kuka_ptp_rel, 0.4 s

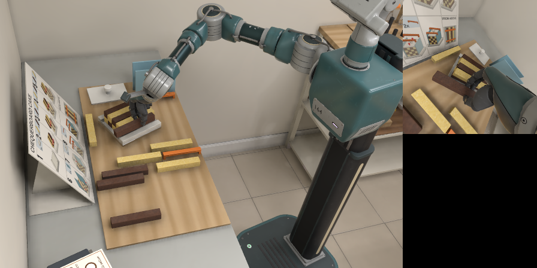R joints 89 60 -100 95 61 -94 120, 539 -371 128, -2 11 -99, 11 -99 -11, 17, tips 15 31 124, 24 63 125, 6 64 125, -11 42 56, -22 42 51. Torso joints 706. Base. Camera 975 659 1128, -41 -61 -68, -87 48 10

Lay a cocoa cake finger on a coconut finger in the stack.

PTP_REL {A1 2.02, A2 9.97, A3 -0.54, A4 2.21, A5 -1.92, A6 4.71, A7 -11.75}
GRIP(2.4)
